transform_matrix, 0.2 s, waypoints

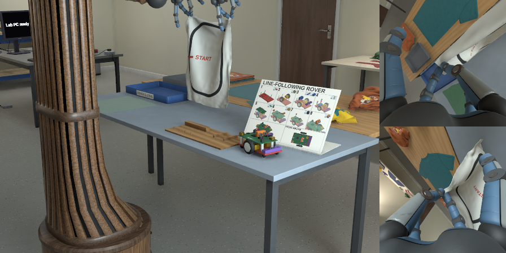R 812 -182 1338, 56 0 -83, -22 96 -15, 0, tips 0 -5 179, 116 0 177, 0 10 180, -116 0 177. L 810 164 1339, 55 0 -83, 0 -100 0, 0, tips 0 5 180, 116 0 177, -1 -12 180, -115 0 177. Base. Camera -1117 -2145 1467, 62 74 -27, 77 -64 -1
right matrix: -0.801 -0.218 0.557 0.812 -0.264 0.965 -0.001 -0.182 -0.537 -0.148 -0.830 1.338; gripper: 0.000; thumb: 0.000 -0.005 0.179; index: 0.116 0.000 0.177; middle: 0.000 0.010 0.180; ring: -0.116 0.000 0.177
left matrix: 0.833 0.000 0.553 0.810 -0.002 -1.000 0.003 0.164 0.553 -0.004 -0.833 1.339; gripper: 0.000; thumb: 0.000 0.005 0.180; index: 0.116 0.000 0.177; middle: -0.001 -0.012 0.180; ring: -0.115 0.000 0.177
base: 0.000 0.000 0.000

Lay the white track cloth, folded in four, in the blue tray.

right matrix: -0.823 -0.224 0.522 0.781 -0.261 0.965 0.002 -0.183 -0.504 -0.135 -0.853 1.301; thumb: 0.000 0.019 0.162; middle: 0.000 -0.026 0.152
left matrix: 0.851 -0.002 0.525 0.780 -0.003 -1.000 0.002 0.163 0.525 -0.003 -0.851 1.302; thumb: 0.000 -0.023 0.161; middle: 0.000 0.026 0.152
